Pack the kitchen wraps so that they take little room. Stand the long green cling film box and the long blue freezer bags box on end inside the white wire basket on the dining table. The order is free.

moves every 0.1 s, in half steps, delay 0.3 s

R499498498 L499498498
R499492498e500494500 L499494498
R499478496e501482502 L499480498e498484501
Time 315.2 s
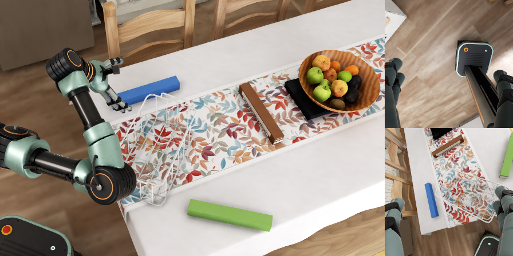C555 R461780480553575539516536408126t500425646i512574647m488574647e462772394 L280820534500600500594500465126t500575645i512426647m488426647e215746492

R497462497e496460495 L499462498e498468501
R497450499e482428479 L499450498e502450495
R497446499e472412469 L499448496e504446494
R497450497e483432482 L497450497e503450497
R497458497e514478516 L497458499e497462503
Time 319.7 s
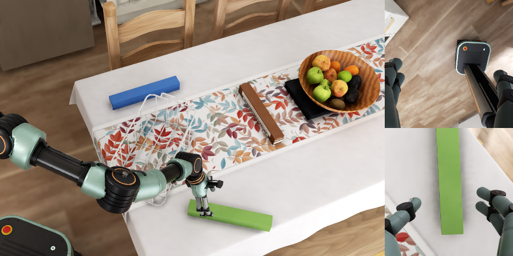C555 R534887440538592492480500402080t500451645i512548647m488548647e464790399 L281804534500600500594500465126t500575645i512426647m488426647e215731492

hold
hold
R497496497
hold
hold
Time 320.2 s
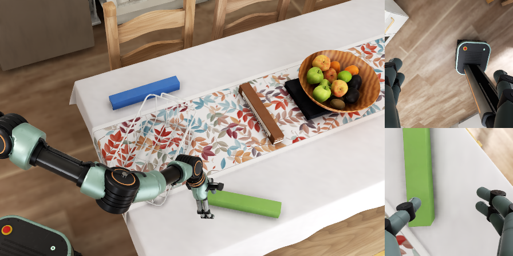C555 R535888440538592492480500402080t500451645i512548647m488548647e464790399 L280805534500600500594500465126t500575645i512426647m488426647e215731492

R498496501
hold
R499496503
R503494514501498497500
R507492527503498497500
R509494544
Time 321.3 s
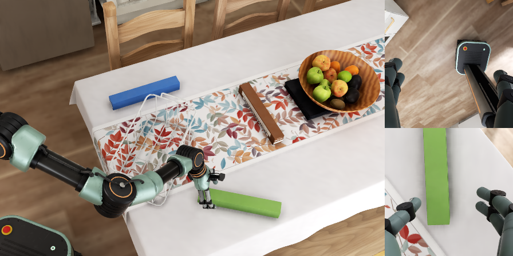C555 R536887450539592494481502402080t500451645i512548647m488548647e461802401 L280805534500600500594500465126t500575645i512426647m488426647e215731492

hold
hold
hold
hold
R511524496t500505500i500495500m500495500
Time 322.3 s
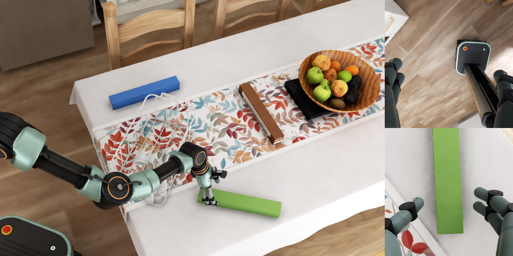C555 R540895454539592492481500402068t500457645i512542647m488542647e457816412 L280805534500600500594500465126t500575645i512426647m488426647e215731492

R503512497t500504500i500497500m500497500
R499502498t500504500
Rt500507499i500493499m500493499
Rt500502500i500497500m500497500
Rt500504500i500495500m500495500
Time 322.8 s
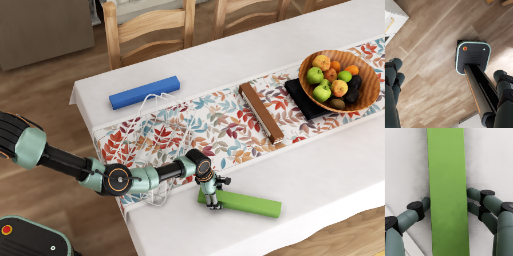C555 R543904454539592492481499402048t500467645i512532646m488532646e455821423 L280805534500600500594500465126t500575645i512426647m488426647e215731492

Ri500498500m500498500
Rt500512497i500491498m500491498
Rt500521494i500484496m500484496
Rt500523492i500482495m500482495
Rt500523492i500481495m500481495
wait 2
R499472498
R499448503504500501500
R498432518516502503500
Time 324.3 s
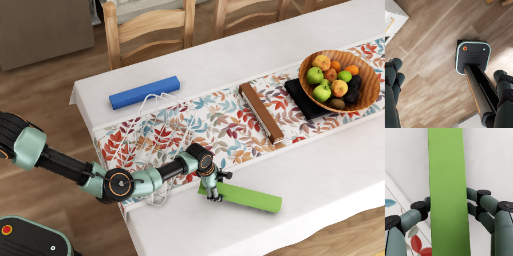C555 R543893458537593501479510403039t500472645i512528647m488528646e458815414 L281804534500600500594500465126t500575645i512426647m488426647e215731492

R494456551538510506500
R494456551538510506500
R492460549538510506500
R492460549537508504500
R490462550539510503500
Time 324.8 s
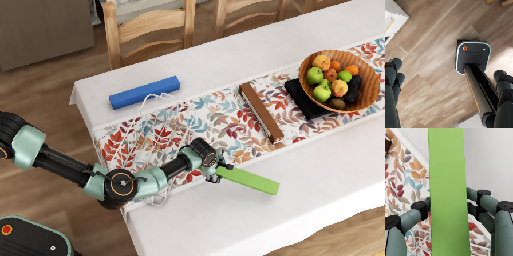C555 R542881472533590530470540414039t500472645i512528647m488528646e461807408 L281805534500600500594500465126t500575645i512426647m488426647e215731492

R488462551539510503500
R487466549539510503500
R485464549537510504500
R483468548537510504500
R479466550539512503500
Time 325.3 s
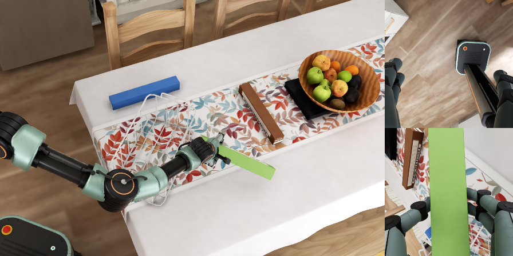C555 R540871486533576556460565435039t500472645i512528647m488528646e462803405 L281805534500600500594500465126t500575645i512426647m488426647e215731492

R476470546537512502500
R474468547537512502500
R471464546537512504500
R466462543537514504500
R463460540535516505500
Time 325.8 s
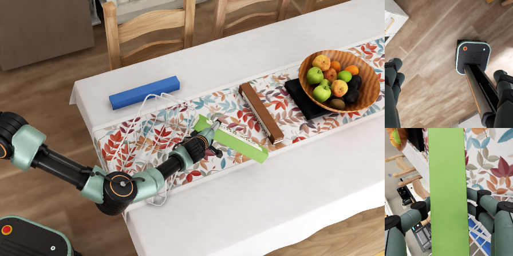C555 R536863500537555575452581465039t500472645i512528647m488528646e461804403 L281805534500600500594500465126t500575645i512426647m488426647e215731492

R461454541534516507500
R457444540534518507500
R454438537533518510500
R450432534532520512500
R450426532531520515500
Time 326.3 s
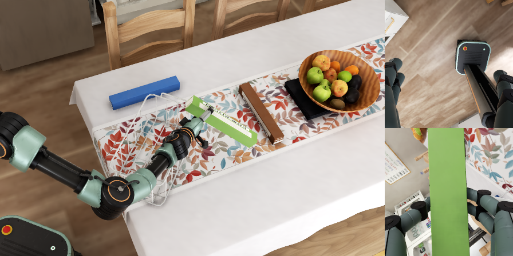C555 R528852512546530583445584500039t500472645i512528646m488528646e459808401 L281805534500600500594500465126t500575645i512426647m488426647e215731492

R448422528527520518500
R446416527524520521500
R445416523522518522500
R445418517519518525500
R445424513519516530500
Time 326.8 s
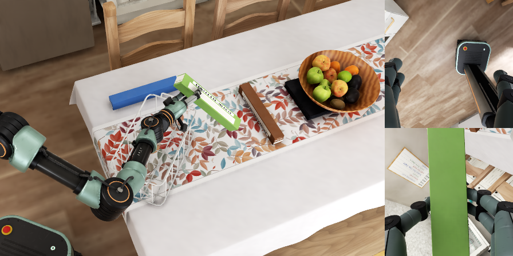C555 R515834521559514580438571533039t500472645i512528646m488528646e459807401 L280805534500600500594500465126t500575645i512426647m488426647e215731492

R444432509517512532500
R444446504514510533500
R448460501512510534500
R449474501512508536500
R453484499511506537500
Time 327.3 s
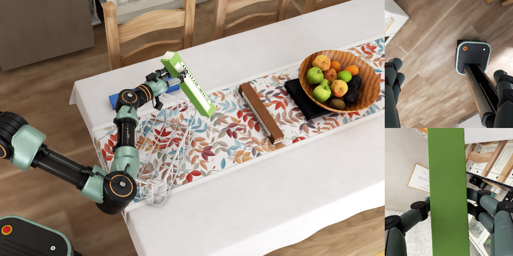C555 R501815526567517573430546554039t500472645i512528646m488528646e462804404 L280805534500600500594500465126t500575645i512426647m488426647e215731492

R453492499509506537500
R457498498508506535500
R465500497507504527500
R474498498505502520500
R485498499504502511500
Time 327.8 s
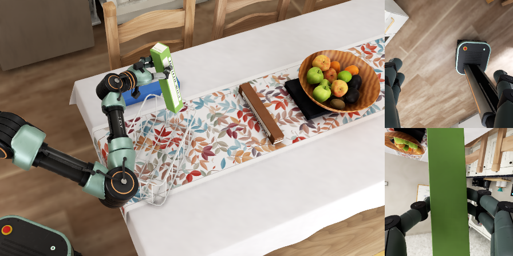C555 R488809527564533570424515563039t500472645i512528646m488528646e462806409 L280805534500600500594500465126t500575645i512426647m488426647e215731492

hold
R499498496500500500500
hold
hold
R499496498
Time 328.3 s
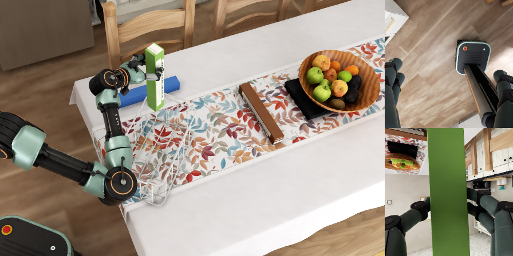C555 R482810527560540570424500565039t500472645i512528646m488528646e461810411 L280805534500600500594500465126t500575645i512426647m488426647e215731492

hold
R501508497
R501528497
R501550497
R500570500501502502500
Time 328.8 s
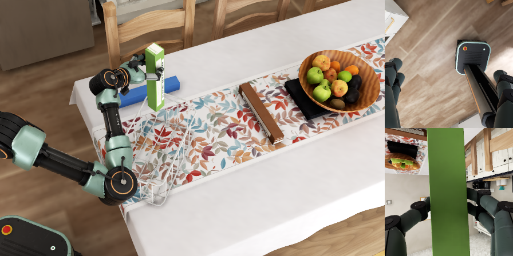C555 R482810527560540570424500565039t500472645i512528646m488528646e461809411 L280805534500600500594500465126t500575645i512426647m488426647e215731492

R500584500
R499588498
R499588496
R497586497
R497580497
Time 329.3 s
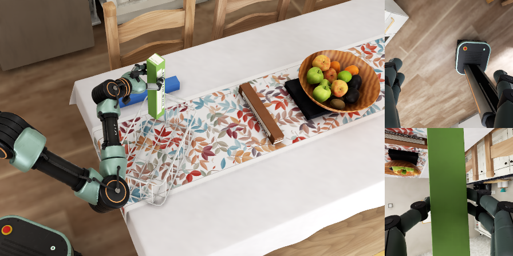C555 R483825527560540569425499566039t500472645i512528646m488528646e453821410 L280805534500600500594500465126t500575645i512426647m488426647e215731492

R499562498
R499548498
R499532498
R499520498
R499512498
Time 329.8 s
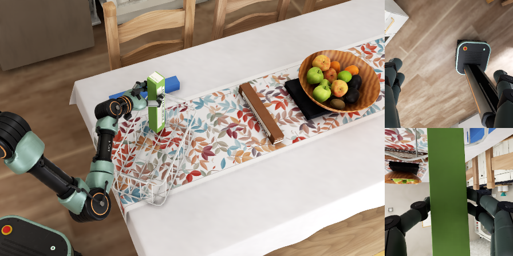C555 R483847527560540569424500566039t500472645i512528646m488528646e439835409 L280805534500600500594500465126t500575645i512426647m488426647e215731492

R499504498
R499500496
hold
hold
hold
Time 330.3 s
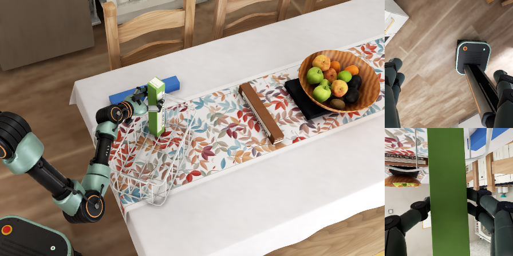C555 R483853527560540569424500566039t500472645i512528646m488528646e435838409 L280805534500600500594500465126t500575645i512426647m488426647e215731492

hold
R499498498t500517495i500485496m500486497
R499496498t500506499i500495499m500495499
Rt500499500i500501500m500501500
Rt500498500i500502500m500502500
Rt500497500i500503500m500503500
Rt500497500i500504500m500504500
Rt500494500i500506500m500506500
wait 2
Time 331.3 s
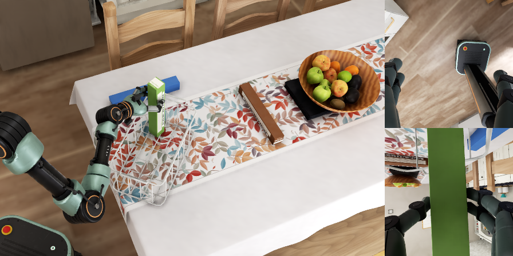C555 R483853527560540569424500566044t500469645i512530647m488530646e435838409 L280805534500600500594500465126t500575645i512426647m488426647e215731492

hold
R501500497
hold
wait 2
R485488482t500491500i500508500m500509500
R471478464i500509500
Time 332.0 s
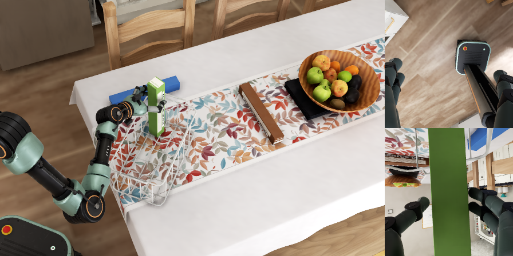C555 R483853527560540569424500566056t500463645i512536647m488536646e435838409 L280805534500600500594500465126t500575645i512426647m488426647e215731492

R450470447499500503500
R436470444498502507500t500498500i500503500m500503500
R429488472498504518500t500496500i500505500m500504500
R429510508497506528500i500504500m500504500
R435526539495506534500
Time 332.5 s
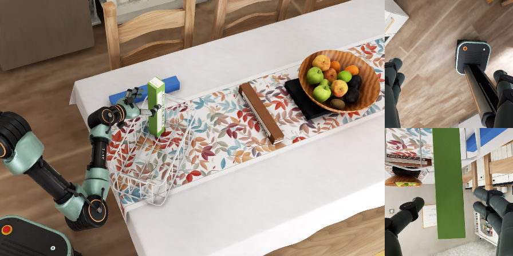C555 R475848519559541569424499566072t500455645i512544647m488544647e439832401 L280805534500600500594500465126t500575645i512426647m488426647e215731492

R442530558492506532500
R448534571491508530500
R452538580490508531500
R460544581486508528500
R469552583481510526500
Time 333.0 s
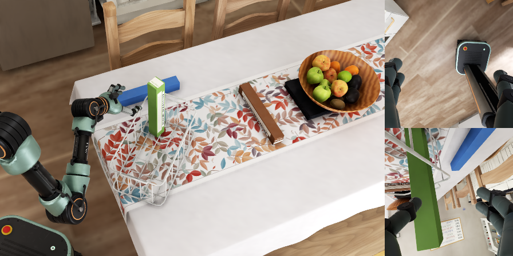C555 R458854526550559563431484570079t500452645i512548647m488548647e421846412 L280805535500600500594500465126t500575645i512426647m488426647e215730492

R481562579477514520500
R488570576475516519500
R491570567474516515500
R492566562473514514500
R490560556474514511500
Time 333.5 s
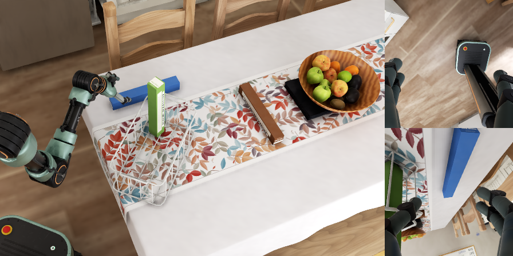C555 R450869548541578547443481580079t500451645i512548647m488548647e401851447 L280805535500600500594500465126t500575645i512426647m488426647e215731492

R487552547475514508500
R487540536479512507500
R493526522487508505500
R494514508494504502500
R498504501
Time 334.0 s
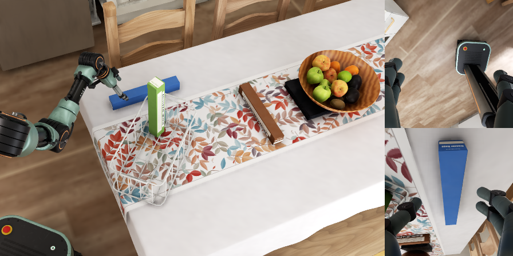C555 R447886563536591521456497590079t500451645i512548647m488548647e401839473 L280805535500600500594500465126t500575645i512426647m488426647e215731492

hold
hold
hold
hold
hold
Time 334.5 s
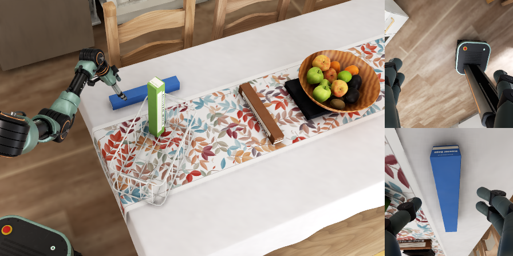C555 R446888565536592516459500591079t500451645i512548647m488548647e401834480 L280805534500600500594500465126t500575645i512426647m488426647e215731492

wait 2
R512526498498500501500t500505500i500495500m500495500
R522552501t500509500i500491500m500491500
R525562506t500513500i500488500m500488500
R523558507t500503500i500498500m500498500
R518542504t500510499i500492499m500492499
R511526502t500504500i500495500m500495500
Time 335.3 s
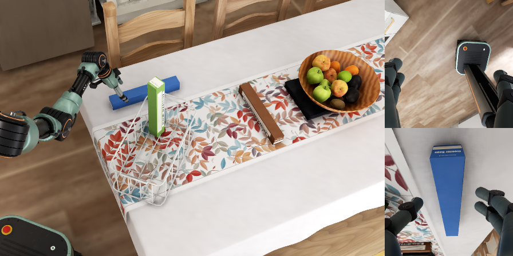C555 R448894565536592515459501591072t500455645i512544647m488544647e404833481 L280805534500600500594500465126t500575645i512426647m488426647e215731492

R506510500
Ri500499500m500499500
Rt500510498i500492499m500493499
Rt500503500i500497500m500497500
Rt500504500i500495500m500496500
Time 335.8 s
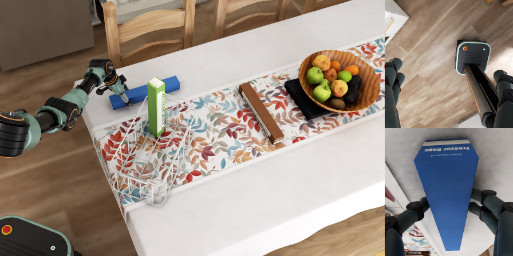C555 R452904567536592515459501591051t500466645i512534646m488534646e408827486 L280805535500600500594500465126t500575645i512426647m488426647e215731492

Rt500499501i500500501m500500501
Rt500509499i500493499m500493499
Rt500518495i500486497m500487497
Rt500523492i500482495m500482495
Ri500482495
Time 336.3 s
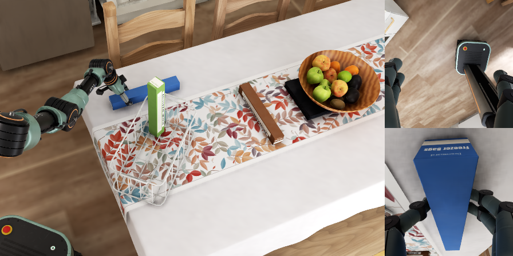C555 R452904567536592515459501591044t500470645i512531647m488531646e408827486 L280805535500600500594500465126t500575645i512426647m488426647e215731492

Rt500522492i500480494m500481495
hold
hold
Ri500481495
hold
R499496496
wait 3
R499472498
R504448499503502501500
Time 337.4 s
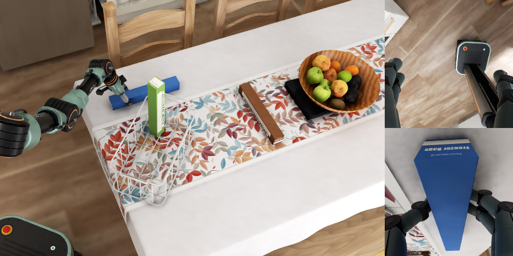C555 R452905567536592515459501591039t500473645i512529646m488529646e408827485 L280805535500600500594500465126t500575645i512426647m488426647e215731492

R519432506511508509500
R537428510519514517500
R549428515524518519500
R551434514524520521500
R551436512524520521500
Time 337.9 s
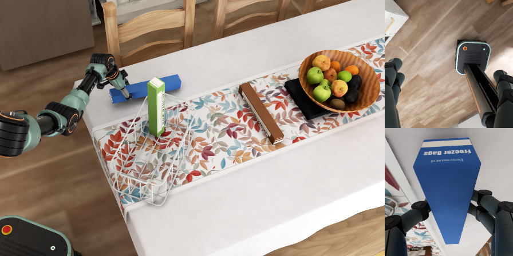C555 R454894568532593519462494592039t500473645i512529646m488529646e408829483 L280805535500600500594500465126t500575645i512426647m488426647e215731492

R548436511524518521500
R548434509526518521500
R548432505526518521500
R549430500524518521500
R546428497524518521500
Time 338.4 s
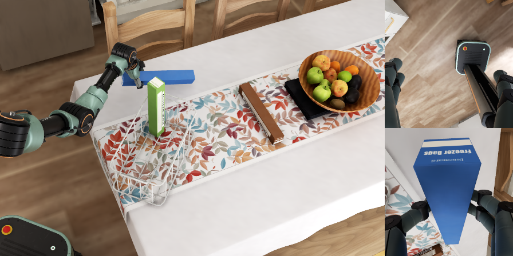C555 R467877573518592535482468593039t500473645i512529646m488529646e421826481 L280805535500600500594500465126t500575645i512426647m488426647e215731492

R547422494525518523500
R543422489525516523500
R543418483525516523500
R543416477525516523500
R540418469524514526500
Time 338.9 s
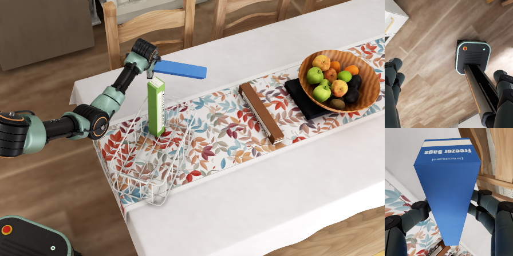C555 R479858573507585553506447585039t500473645i512529646m488529646e433822476 L280805535500600500594500465126t500575645i512426647m488426647e215731492

R538422464522514526500
R537428455522514526500
R538432451520514527500
R539436446519514530500
R538442445517512530500
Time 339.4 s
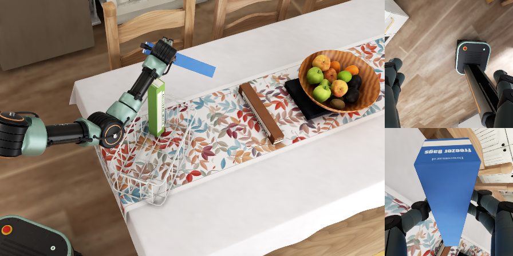C555 R490837567498572569532435569039t500473645i512529646m488529646e446818466 L280805534500600500594500465126t500575645i512426647m488426647e215731492

R535446441515512531500
R532450438516512533500
R528452435514512533500
R526456430510512535500
R520460430508512535500
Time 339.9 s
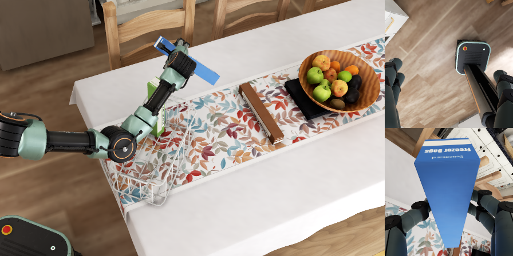C555 R500822553489559580557438553039t500473645i512529646m488529646e457813450 L281805534500600500594500465126t500575645i512426647m488426647e215731492

R518464428506512536500
R512466430502510535500
R507470434500508536500
R503480440498508537500
R499492449498508537500
